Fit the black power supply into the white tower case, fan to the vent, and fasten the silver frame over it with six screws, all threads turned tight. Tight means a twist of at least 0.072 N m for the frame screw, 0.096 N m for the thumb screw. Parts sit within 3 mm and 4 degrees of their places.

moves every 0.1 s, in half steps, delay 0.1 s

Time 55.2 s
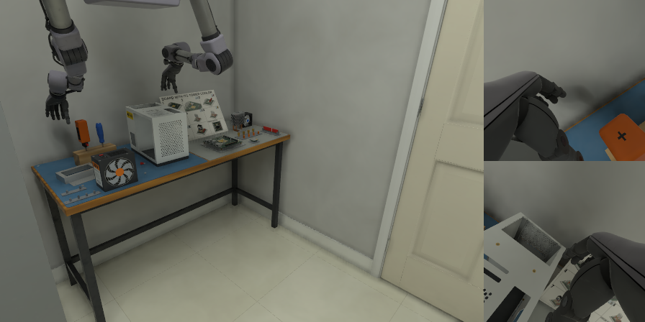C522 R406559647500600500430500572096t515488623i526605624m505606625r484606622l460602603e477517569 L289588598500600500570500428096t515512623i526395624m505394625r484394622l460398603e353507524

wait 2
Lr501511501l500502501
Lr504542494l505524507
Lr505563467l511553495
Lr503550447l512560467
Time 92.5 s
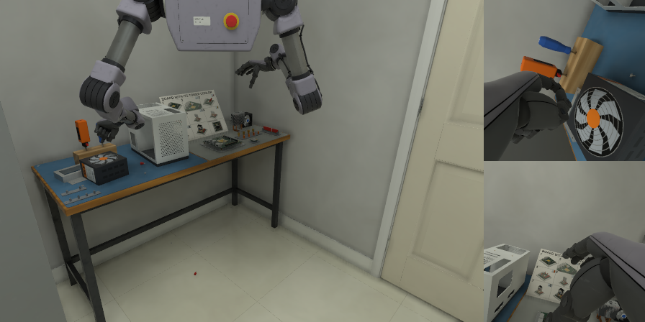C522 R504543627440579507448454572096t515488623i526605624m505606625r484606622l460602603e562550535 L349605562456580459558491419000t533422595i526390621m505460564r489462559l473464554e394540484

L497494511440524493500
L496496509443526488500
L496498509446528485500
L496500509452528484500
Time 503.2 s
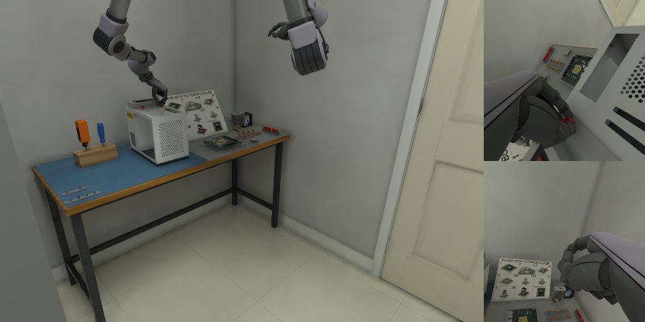C522 R535501596448579533483453586000t533578595i526610621m505540564r489538558l473536555e551508487 L391578648487598514403491476000t519460623i522440626m505458620r488457555l472460551e376498564

Lt498480491i498520491m500487507
hold
hold
L511502495496516499500t497481492i498521491
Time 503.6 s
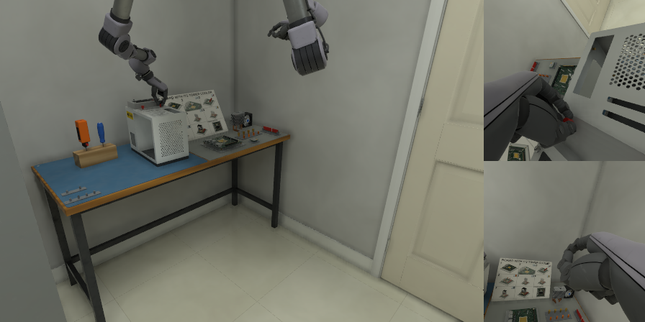C522 R535501596448579533483453586000t533578595i526610621m505540564r489538558l473536555e551508487 L391578648488598514402490485000t519460623i522440626m505458620r488457555l472460551e376498566

L511502495494532502500
L511502495493540504500
L511502495493538504500t496481492
L511502495492526502500
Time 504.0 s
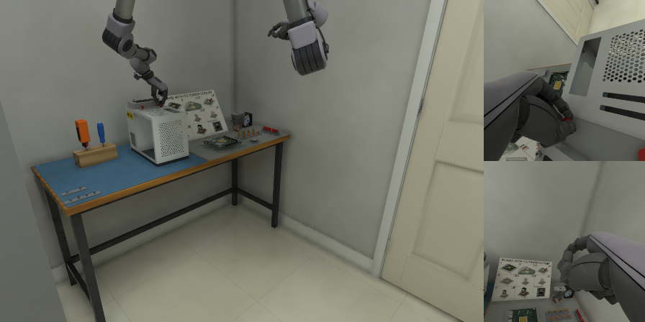C522 R535501596448579533483453586000t533578595i526610621m505540564r489538558l473536555e551508487 L391578648488598515401487506000t519459623i521441626m505459620r488457555l472460551e380498572

hold
Lt495482492i498521491
hold
Lt496486494i499516494m500490506
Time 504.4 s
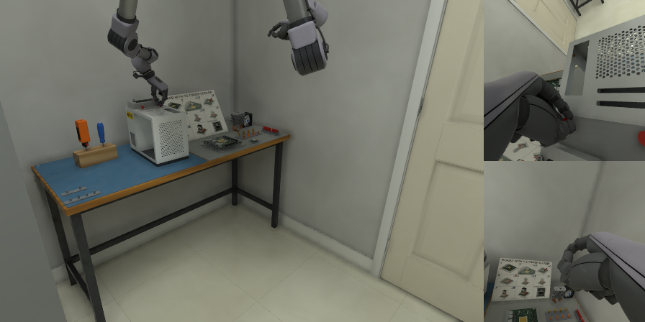C522 R535501596448579533483453586000t533578595i526610621m505540564r489538558l473536555e551508487 L391578648488598514402486514000t519459623i521441626m505459620r488457555l472460551e381498574

Lt498495498i500505498m500497502
Lt501500500i500499500m500499500
Lt500500499
Lt500500499i500498500m500497501
Lm500495502
L510500497t499502500i500497500m500492503
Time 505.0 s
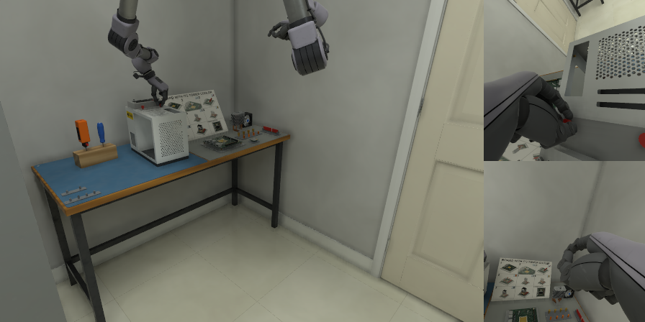C522 R535501596448579533483453586000t533578595i526610621m505540564r489538558l473536555e551508487 L391578648488598514402486514000t520462623i522440626m505461618r488457555l472460551e382498574

Lt498507500i501494500m500482505r500501503l500501502
Lt496511501i501494500m500476506r500501505l501502505
Lt497508501i500497500m500470508r500501506l501502506
Lt498503501m500465509r500501506l500502505
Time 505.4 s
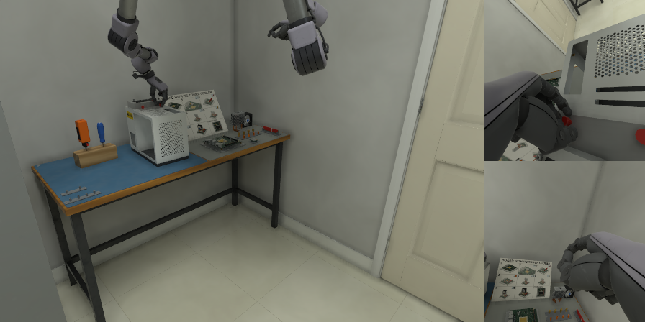C522 R535501596448579533483453586000t533578595i526610621m505540564r489538558l473536555e551508487 L390578648487598514402486514014t516471624i522433626m505451617r488458561l473462556e381497574

Li500501499m500464509r500501505l500501504
Lt499500500i500503499m500463509r500501504
Li499506499m500464509
Li499508499m500464509
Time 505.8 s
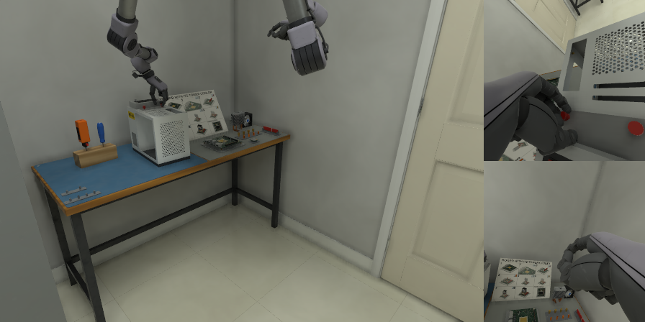C522 R535501596448579533483453586000t533578595i526610621m505540564r489538558l473536555e551508487 L390577648487598514402485514019t515471624i523429626m505445619r489460566l473463559e381497574

Li499510498m500464509
Li499511498m500462509
Li499512498m500484508
Lm500503500
Li499511498
Li500504499m500497501
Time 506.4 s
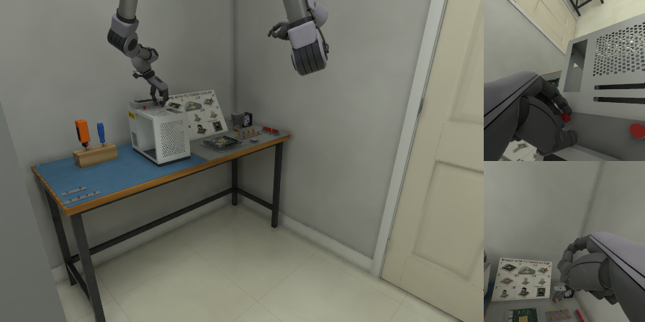C522 R536501596448579533483453587000t533578595i526610621m505540564r489538558l473536555e551508487 L392578648488598514402486514012t515471624i522436625m505453616r489460566l473463559e382498574

Li500499500m500492504
Li500498500
Lm500494503
Li500501500
hold
Li500502500
Lm500494503
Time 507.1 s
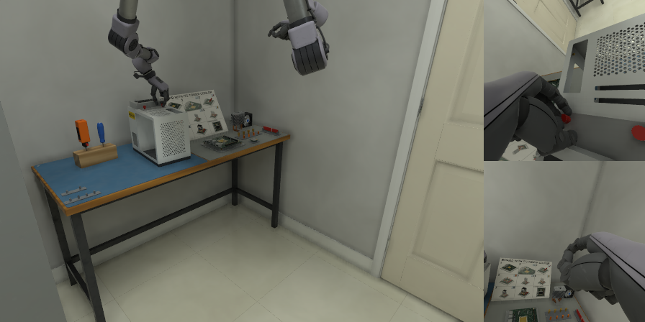C522 R535501596448579533483453586000t533578595i526610621m505540564r489538558l473536555e551508487 L392578648488598514402487514014t515471624i522433626m505451617r489460566l473463559e382498574

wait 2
L506492498
L506480498i500503499
L506472498m500494503
L499474498i500505499m500502499
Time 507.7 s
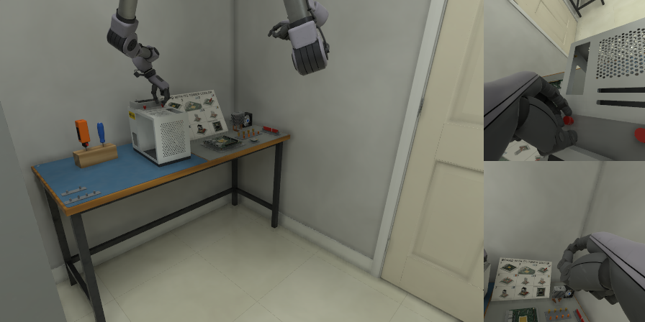C522 R536501596448579533483453587000t533578595i526610621m505540564r489538558l473536555e551508487 L393575648489598513402487514016t515471624i522435625m505446620r489460566l473463559e380497572

L499486498500500500500
hold
L500500500
hold
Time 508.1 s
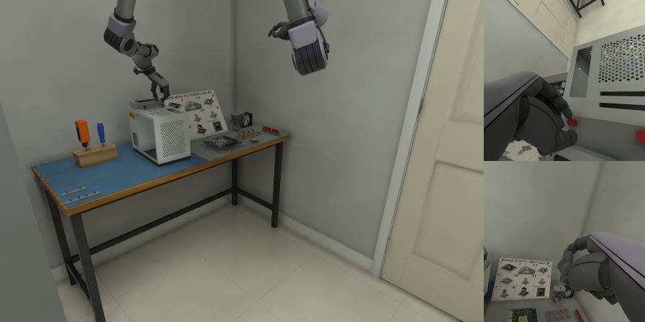C522 R536501596448579533482453587000t533578595i526610621m505540564r489538558l473536555e551508487 L393573647489598513402487514012t515471624i522439625m505449618r489460566l473463559e379497571

Li500496501m500487507
hold
Lm500489505
Li500499500
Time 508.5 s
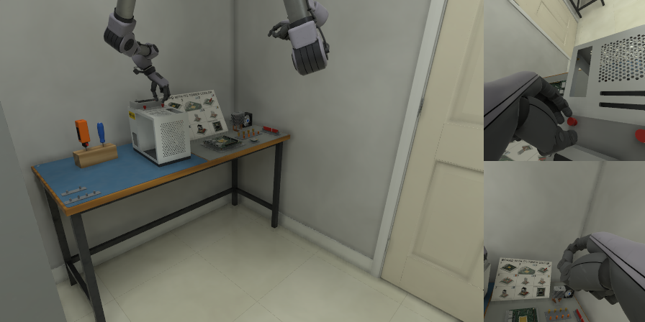C522 R536501596448579533483453586000t533578595i526610621m505540564r489538558l473536555e551508487 L392573647489598513402487514020t515471624i522435626m505436625r489460566l473463559e378497572

hold
hold
L502500499500492500500
L502502499501482498500
L503502497503470495500
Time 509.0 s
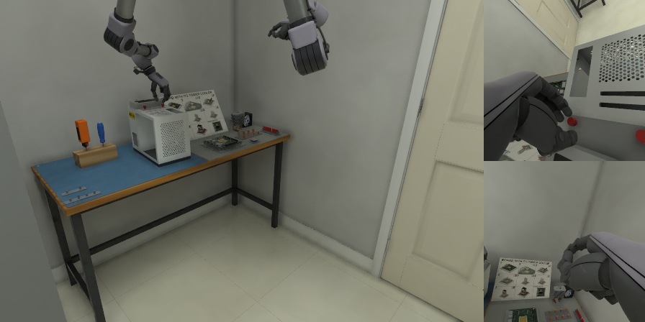C522 R536501596448579533483453586000t533578595i526610621m505540564r489538558l473536555e551508487 L393573647488598513401487510021t515471624i522435626m505435625r489460566l473463559e378497570

L503504497505460495500
L506504498506446492500
L506506500508436492500
L506506498510430491500
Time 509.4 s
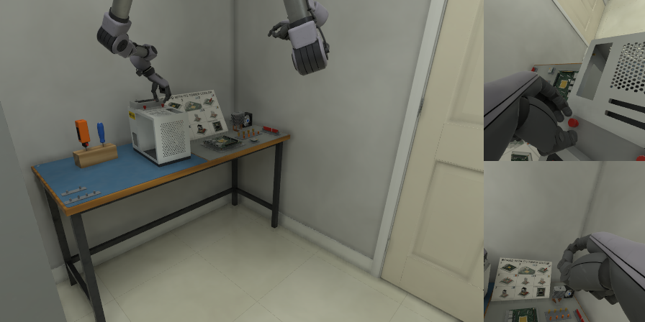C522 R536501596448579533482453587000t533578595i526610621m505540564r489538558l473536555e551508487 L394573647488599513403491478021t515471624i522435626m505435625r489460566l473463559e373498561

L508506498510428489500
L508508498510430489500
L506510500510434491500
L506514498508442492500
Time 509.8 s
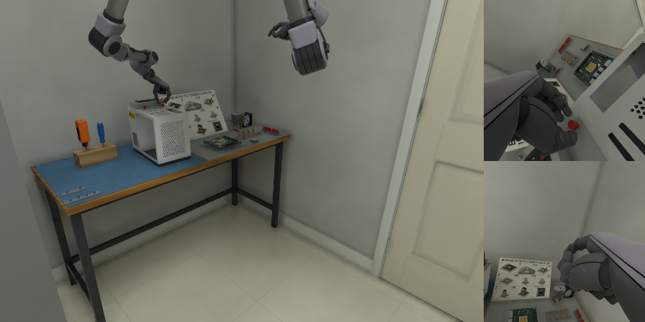C522 R535501596448579533482453586000t533578595i526610621m505540564r489538558l473536555e551508487 L395575647489599513425500434021t515471624i522435626m505435625r489460566l473463559e374501549

L504516499507454494500
L501516502505466497500
L500514500503476497500
L500508500502488499500
